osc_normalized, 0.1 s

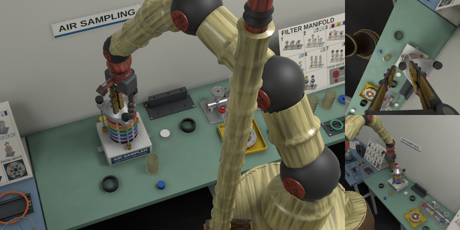R 481 456 284, 0 0 -100, 62 78 0, 42. Base. Camera -508 321 1500, 62 -1 -78, -2 -100 1

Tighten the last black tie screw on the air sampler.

[-0.002, 0.000, -0.041, 0.000, 0.000, 0.000, 0.36, 0.000, 0.000, 0.000]
